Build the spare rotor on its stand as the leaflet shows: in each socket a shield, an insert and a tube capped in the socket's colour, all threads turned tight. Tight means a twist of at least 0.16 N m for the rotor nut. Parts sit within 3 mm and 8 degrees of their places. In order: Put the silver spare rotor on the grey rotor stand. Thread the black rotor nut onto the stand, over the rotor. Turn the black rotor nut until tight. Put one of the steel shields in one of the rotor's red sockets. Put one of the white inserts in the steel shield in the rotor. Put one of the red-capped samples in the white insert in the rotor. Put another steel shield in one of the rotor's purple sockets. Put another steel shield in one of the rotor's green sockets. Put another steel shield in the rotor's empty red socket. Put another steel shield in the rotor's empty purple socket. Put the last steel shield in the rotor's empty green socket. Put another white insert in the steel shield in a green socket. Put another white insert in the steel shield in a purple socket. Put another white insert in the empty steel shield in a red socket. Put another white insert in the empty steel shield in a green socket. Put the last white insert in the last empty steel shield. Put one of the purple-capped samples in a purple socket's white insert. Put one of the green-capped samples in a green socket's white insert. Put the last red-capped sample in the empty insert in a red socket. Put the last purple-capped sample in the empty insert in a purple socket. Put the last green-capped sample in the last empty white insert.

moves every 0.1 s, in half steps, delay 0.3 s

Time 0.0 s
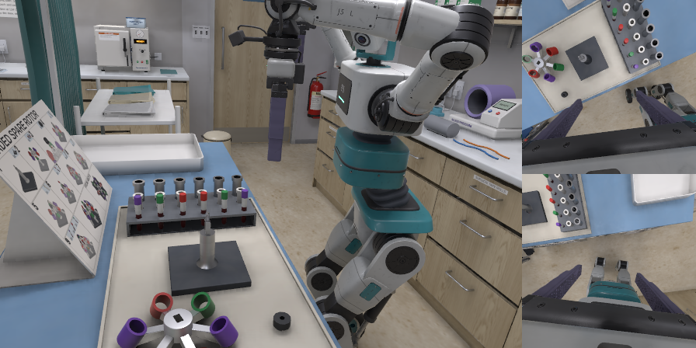C522 R525539529500600500502500600128e545486600 L510562436500600500502500600128e583505418

hold
B503500494
B512500480
B523499462
L492502503 B531499448
R494502503 B533498443
R500500503 B531498447
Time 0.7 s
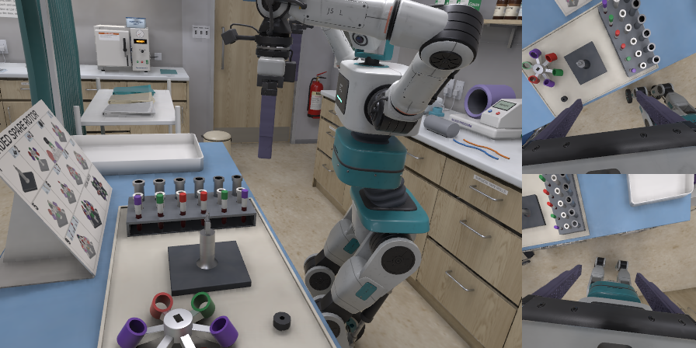C522 R520539533500600500508500600128e544486603 L499562441499600500508500600128e571505420

B525499458
B514500475
L504500498
R506498494 L508498495
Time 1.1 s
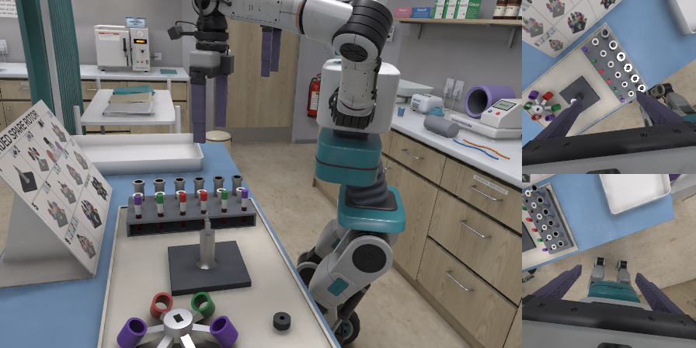C522 R506539548500600500524500597128e541486613 L470562461500600500524500597128e538504428

hold
hold
hold
hold
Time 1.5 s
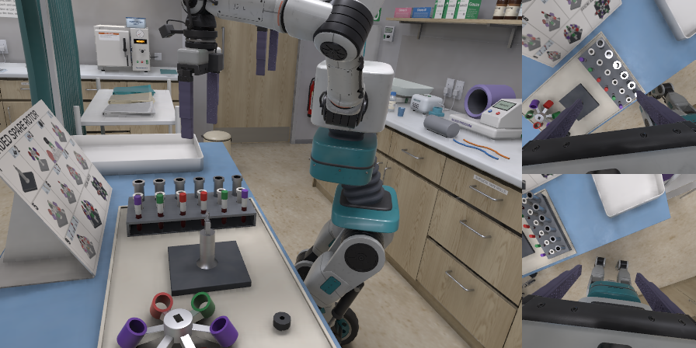C522 R506539549500600500525500597128e541486613 L470562462500600500525500597128e536505428

R500500500
hold
hold
hold
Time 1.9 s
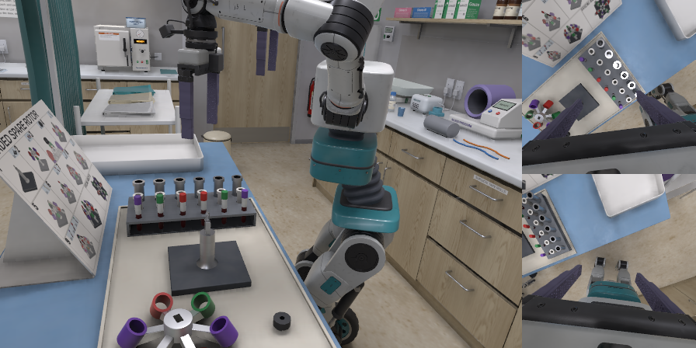C522 R505539549500600500525500597128e541486613 L469562462500600500525500597128e536505428

L501508479500490500460
L503518454500476500460
L504528429500462500460
L506534412500452500460
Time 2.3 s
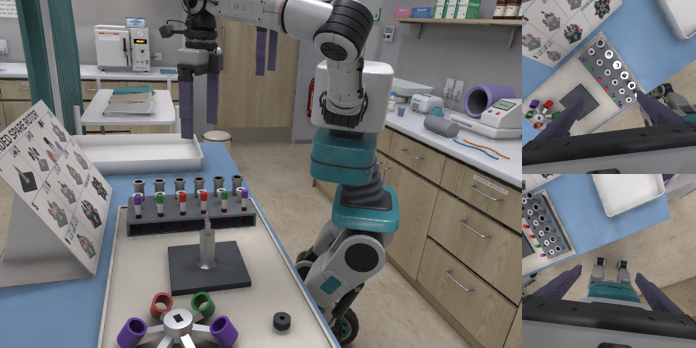C522 R505539549500600500525500597128e541486613 L469563460500600500522500597128e536505428

L508538401500446500465e532530475
L507540398498446499500
L507538398498446499500
L507538398498444499500
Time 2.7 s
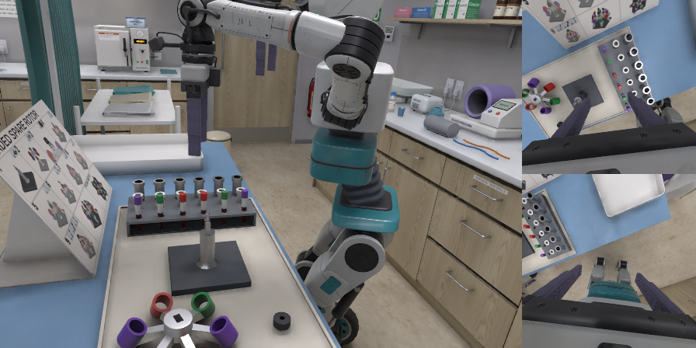C522 R505539549500600500525500597128e541486613 L470570442499600501488499599067e542513421

L507540396498444499500
L507540396498446499500
L508538397497446501500e501504498
L507538398497444501500e494504498
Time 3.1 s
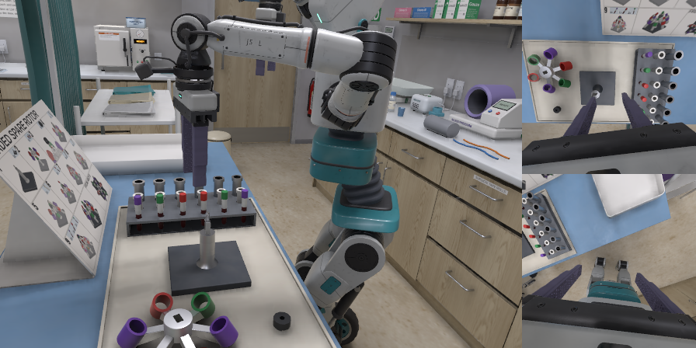C522 R505539549500600500525500597128e541486613 L472580417500600501444499583061e547517419

L506538397498444499500e483512497
L506540397498446499500
L506540397497446501500
L506538397497446501500
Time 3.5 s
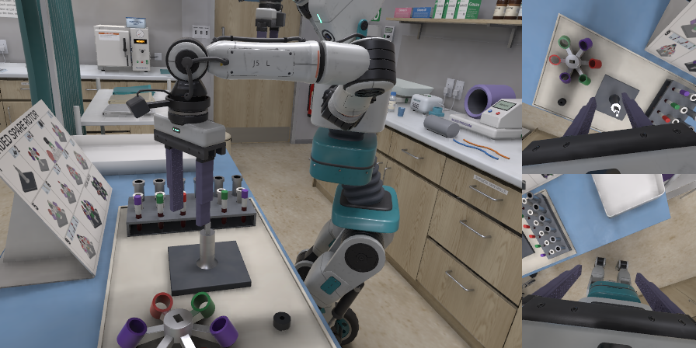C522 R505539549500600500525500597128e541486613 L473588394500600502415499553061e545519418

L504540403497446501500
L502544414496446500500
L502544440497456498500
L503538469498468499500
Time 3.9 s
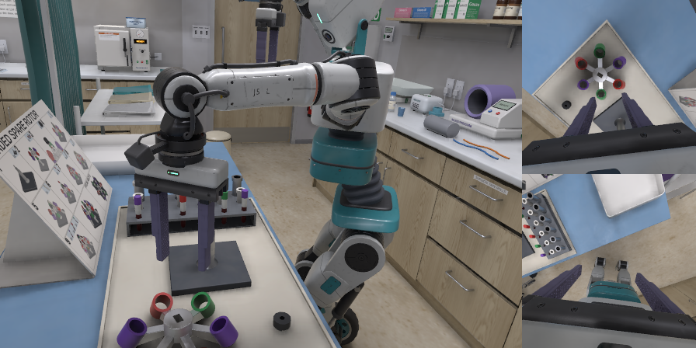C522 R505539549500600500525500597128e541486613 L475597373500600501401500514061e537528416

L500520488497484501500
L498506496
L497500498499500502500
L498500499
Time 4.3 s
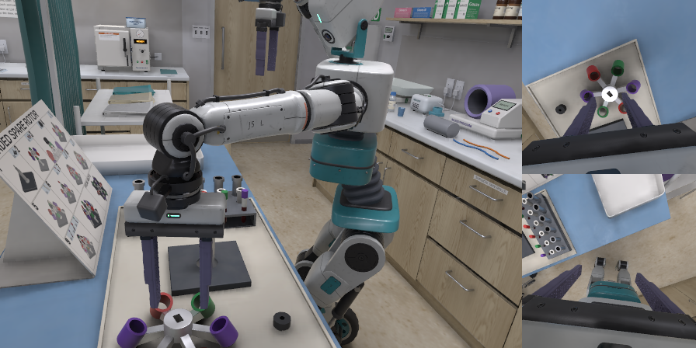C522 R505539549500600500525500597128e541486613 L476604367500600500400500494061e532535416

L500500500500500500500
L500502500
L497514498
L496530495
L498538496
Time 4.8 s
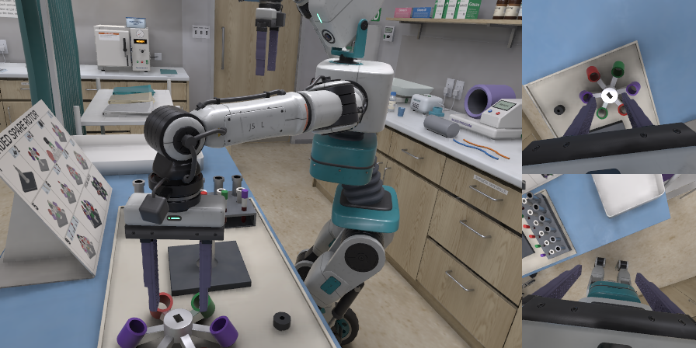C522 R505539549500600500525500597128e541486613 L475604366500600500400500494061e532536415

L498534499
L500520500
L500508500
hold
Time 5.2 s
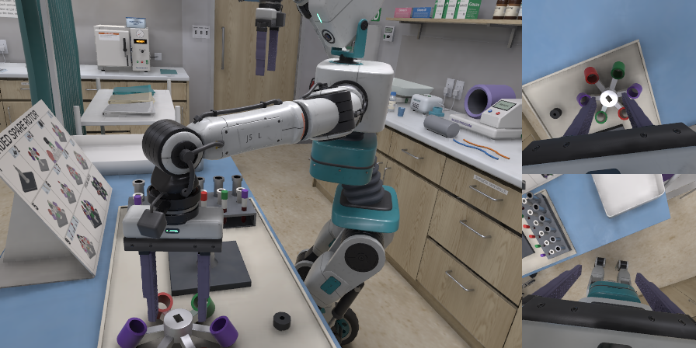C522 R505539549500600500525500597128e541486613 L475610366500600500400500494061e531540415

hold
L500498500500500500460
L500498500500500500460
L500500500500500500460
hold
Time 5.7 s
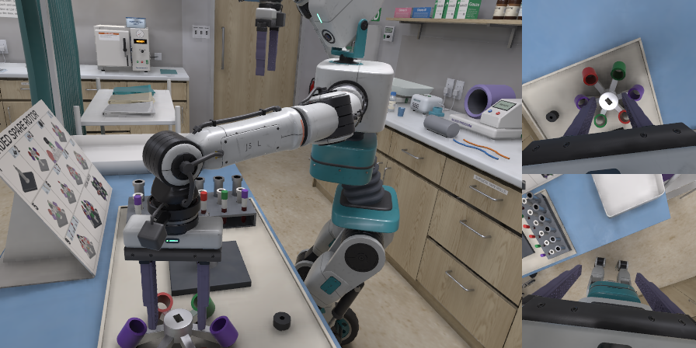C522 R505539549500600500525500597128e541486613 L475612366500600500400500494061e531540415

L498500499500500500460
L500500500500500500490
L500496500500500500490
L499478502500500500490e498482503
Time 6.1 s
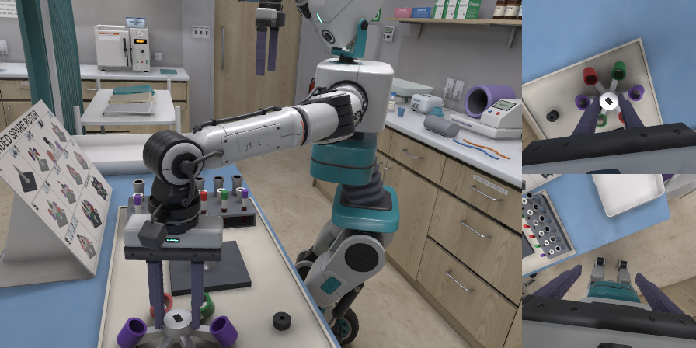C522 R505539549500600500525500597128e541486613 L475612366500600500400500494043e531540415

L500452504
L501422517500504500500
L504406535500508500500
L506412558500512500500
